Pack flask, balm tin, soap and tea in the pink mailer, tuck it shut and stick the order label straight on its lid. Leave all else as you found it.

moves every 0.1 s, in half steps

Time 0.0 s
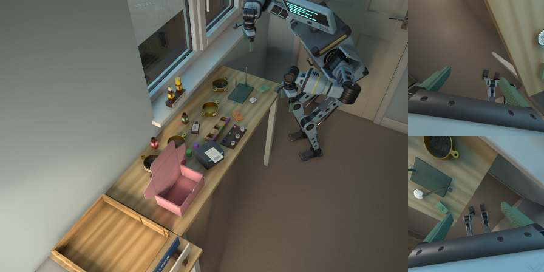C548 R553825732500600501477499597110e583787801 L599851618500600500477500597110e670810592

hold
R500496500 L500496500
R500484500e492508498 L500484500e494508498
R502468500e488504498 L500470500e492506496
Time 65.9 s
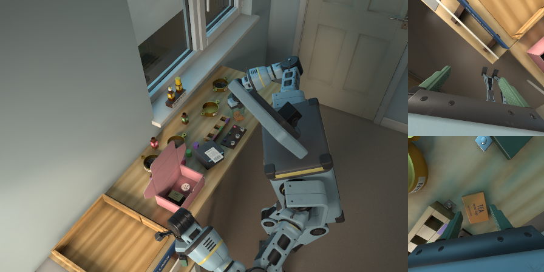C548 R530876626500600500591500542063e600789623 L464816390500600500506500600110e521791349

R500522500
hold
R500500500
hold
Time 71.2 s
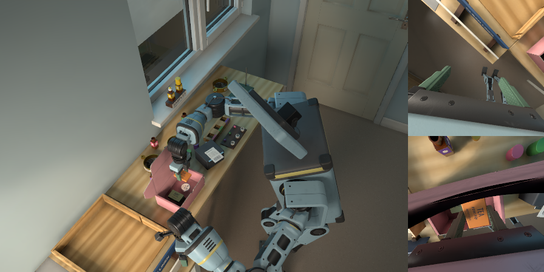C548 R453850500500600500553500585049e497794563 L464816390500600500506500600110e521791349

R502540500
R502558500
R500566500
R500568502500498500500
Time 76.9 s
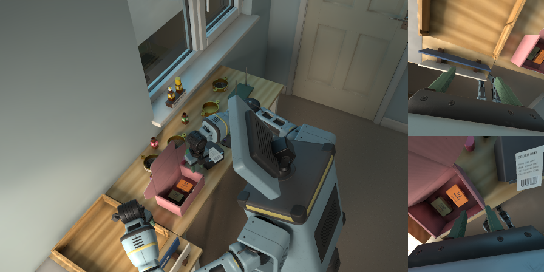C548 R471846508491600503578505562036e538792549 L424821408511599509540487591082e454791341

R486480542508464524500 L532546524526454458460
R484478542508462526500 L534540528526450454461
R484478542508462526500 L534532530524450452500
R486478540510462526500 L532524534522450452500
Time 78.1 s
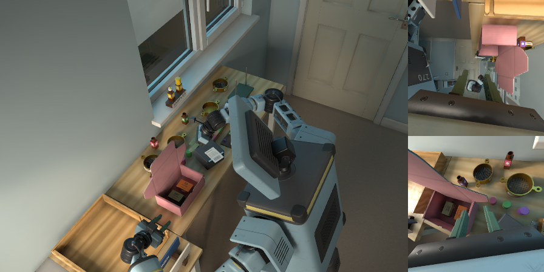C548 R463832531437577492499510599036e567793566 L439827430545539580417486553036e463802328

R494482524512468528500 L498480534508460440500
R496482518510470528500 L494478534508462440500
R498484514510472524500 L488480532508462438500
R498492508506484516500 L484482530506464438500
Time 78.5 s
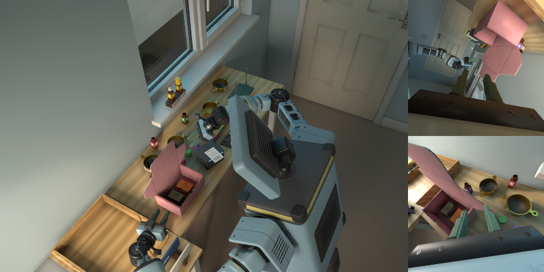C548 R462828534426565483477500597036e575796568 L437823437532516593407525527036e466804326

R500498504502494506500 L480484530506466438500
L478486528506468436500
L476490526506468436500
L474494526504468436500
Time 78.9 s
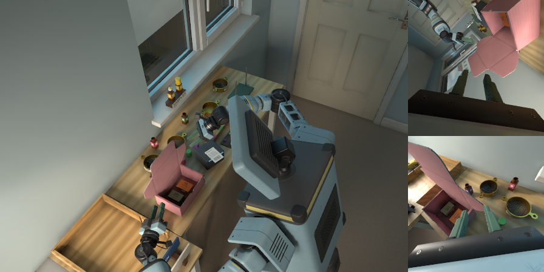C548 R462828534425564482476500597036e576796569 L432820443512501599425566508036e467806325

L474496526504470434500
L472500524504470434500
L470506522502472434500
L472512522502474434500
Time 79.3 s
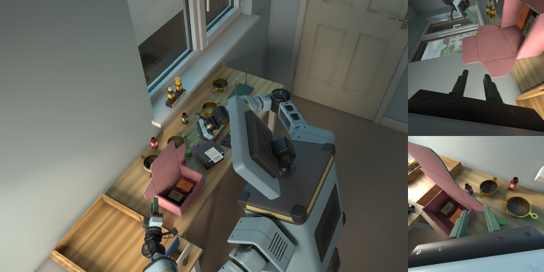C548 R462828534425564482476500597036e576796569 L426821448490499600465594498036e466808326

L472514522502472434500
L474518520500472432500
L476520520498474432500
L478522520498476432500
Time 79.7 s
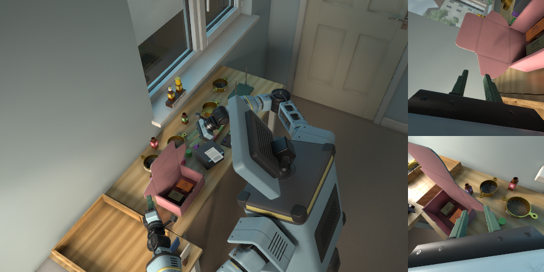C548 R462828534425564482476500597036e576796569 L421825453472509596516599496036e465811329

L480524518498476434500e490518522
L484524518496474434500e490524524
L488524518496476432500e488520528
L488518518496476432500e482512532
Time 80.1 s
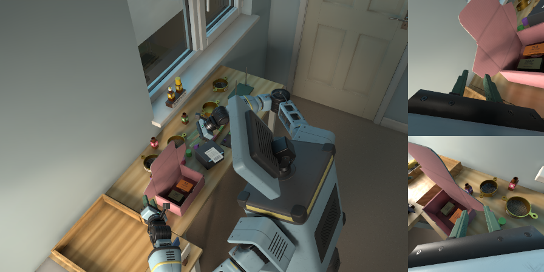C548 R462828534425564482476500597036e576796569 L417830457464527589562578501036e462815334

L490516516494476432500
L494512516492476432500
L496502514492476432500
R500500500 L500496512492476432500
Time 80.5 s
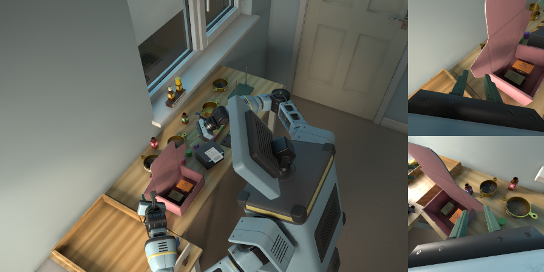C548 R462828534425564482476500597036e576796569 L416832460468549581591538512036e458816342

L504488510492478434500
L506482508492484442500
L506482506492488452500
L504488502496492472500
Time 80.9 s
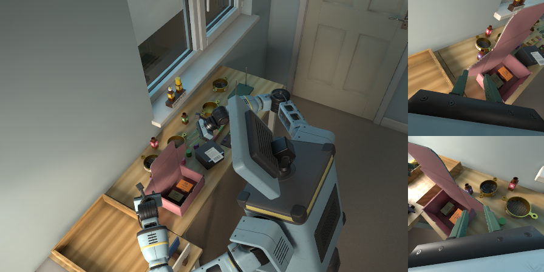C548 R462828534425564482476500597036e576796569 L417828462482564575597501523036e453814350

hold
hold
hold
hold
R496506506500484500500 L492506498500516500500
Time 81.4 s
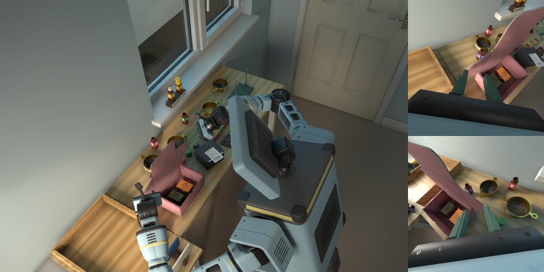C548 R462828534426564481475500597036e576796569 L417828461483564575598500522036e453813351

R492510514500468500500 L484510496500532500500
R488510520500458500500 L478512496498542500500
R488510520500454500500e472530490 L478512496498544500500
R486514514500450500500e458536484 L482514500500548500500
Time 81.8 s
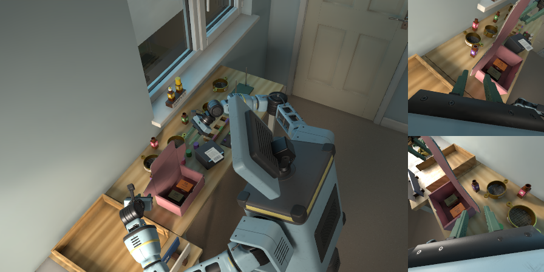C548 R460831539435565459447500585036e573800568 L413831460507565576600499492036e451814355

R486516506500448500500 L488516506502550502500
R482516496500448502500 L494518516502550502500
R478518488500450502500 L500518524500550502500
R478524478500460500500 L508524528498540500500
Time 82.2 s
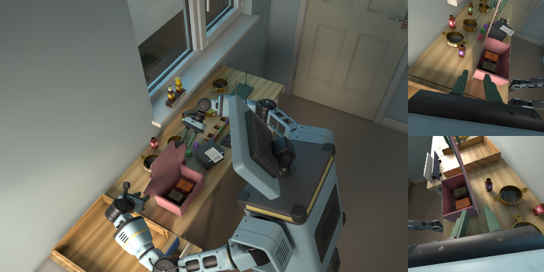C548 R456835537455564438420500559036e559805562 L412835464534564569590500456036e448814371

R480528472500472500500 L514528530500526500500
R486522478500486500500 L512522522500514502500
L506510508
R500500500502500502500
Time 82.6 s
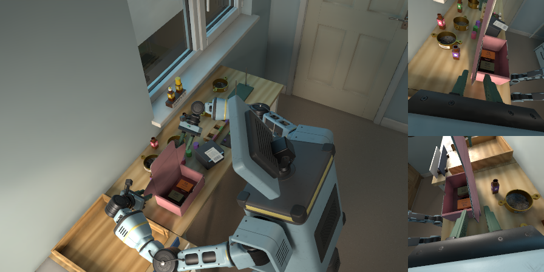C548 R453838534461564434414501552036e551807557 L414838468540564566585500448036e448815379

hold
R500502500500500500500
hold
R500500500500500500464 L500500500500500500464
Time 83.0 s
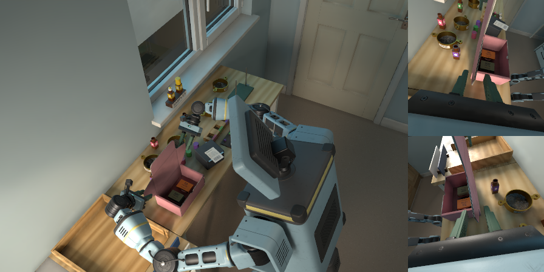C548 R453838534460564434414500552036e551807557 L414838468539564566586500448036e448815379

hold
hold
hold
hold
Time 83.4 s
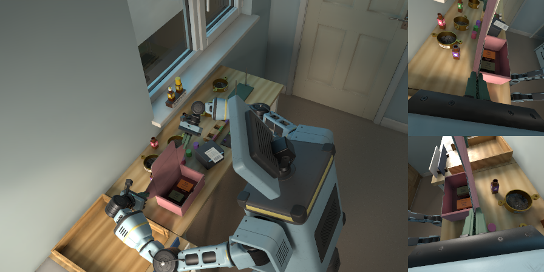C548 R453838534460564434414500552002e551807557 L414838468539564566586500448003e448815379

hold
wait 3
R502500500500504498500 L502500500500496500500
R504500498500510498500 L504500498500490500500
R508500494500522500500 L508500496500478500500e506508454
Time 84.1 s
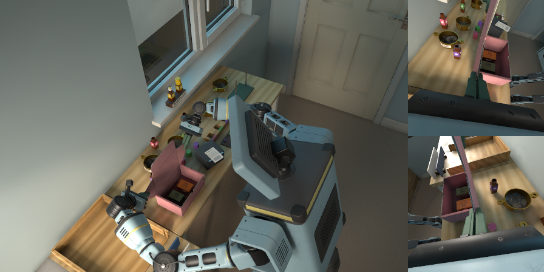C548 R454838534457564437417500556002e553807558 L415838468536564568588500453002e448815377

R512500490500534500500 L514500494500468500500
R516502486500544498500e566490532 L520502492500456500500
R518502482500552498500 L522502492500450500500
R516502480500554498500 L524502494500450498500
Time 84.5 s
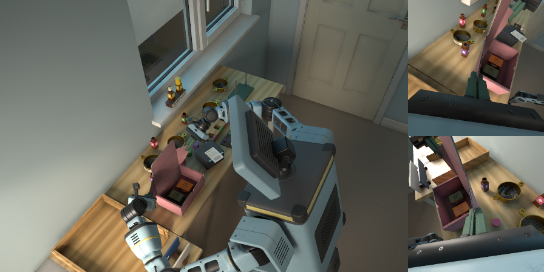C548 R457838530437564455441499581002e566806564 L419838466512564576599501484002e451818362

R512502482500548496500 L520502498498454498500
R510502482500544496500e516486508 L518502500498456498500
R508502480500546496500e506512500 L518502502498456498500
R506504480500548498500e494528494 L520502504498454500500e508508490
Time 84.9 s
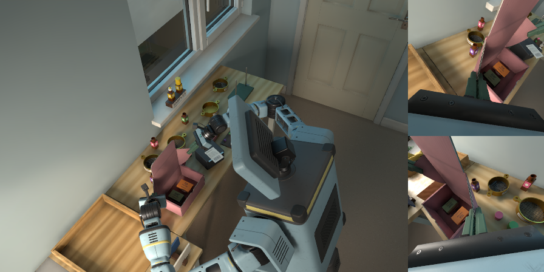C548 R459838526426564479472499596002e572804567 L423838466486564576598500518002e453817353

R502504480498550498500 L520504506498452500500
R500504476498554498500 L522504508498446498500
R496504474498560496500 L522504512498442498500
R494504474498562498500 L520504514498440498500
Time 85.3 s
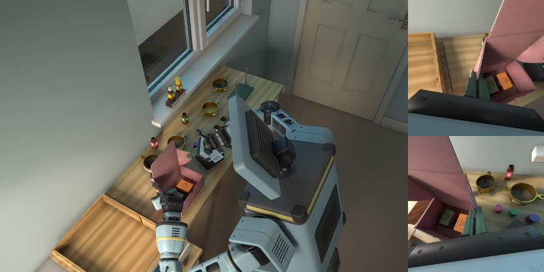C548 R460838520424564510513500599002e564810563 L429838468457564564583501555002e454822357

R492504476498562498500 L518504516500442498500
R490504478498558498500 L514504518500444498500
R488502482498550498500e422508449 L510502516500450498500
R490502486498542498500 L506502514500460498500
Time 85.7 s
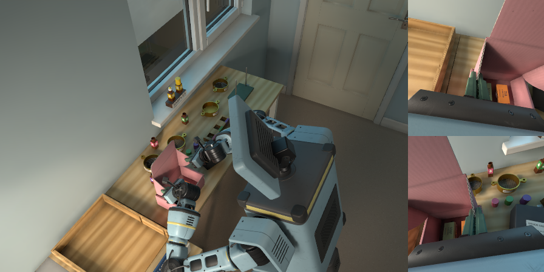C548 R458838516433564539550500586002e547814552 L432838472437564544557500582002e454829375

R494502492498530498500 L504502510500470498500
R498502496500516498500
hold
hold
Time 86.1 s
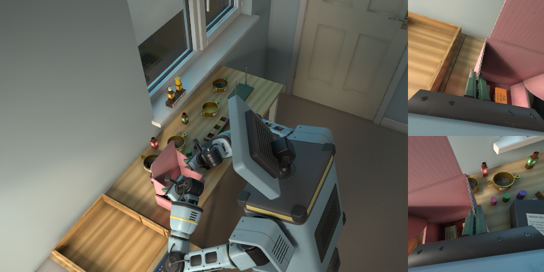C548 R457838514437564545558500581002e541815547 L433838473433564539550499587002e455831381

R502506498500508500510 L500506496500498504500
R504508494500512502506 L502508494504496508500
R510512490498508504500 L508514492510498516500
R514516488500504506500 L516518490514500524500
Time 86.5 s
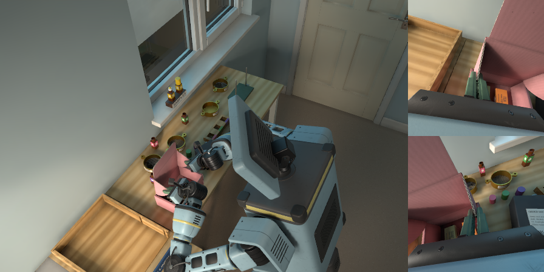C548 R459840513438562548563502578007e540817546 L434840471427555541549499587002e456833379

R520522488500500508500 L520524488518500530500e520528464
R520524488502498510500 L520526490520500532500e522530464
R518526490502498510500 L518528490520500534500e526532466
R516528488502498510500 L518530490520500534500e530534468
